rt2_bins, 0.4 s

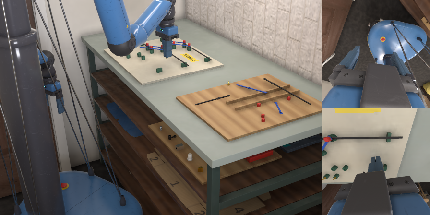R 485 -166 847, 0 -1 -100, -27 -96 1, 2. L 150 216 628, 0 0 -100, 0 -100 0, 94. Base. Camera -894 -1244 1508, 69 56 -46, 62 -79 -4

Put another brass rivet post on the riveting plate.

0 142 215 128 128 128 128 253 128 128 128 128 128 128 0 128 128 128
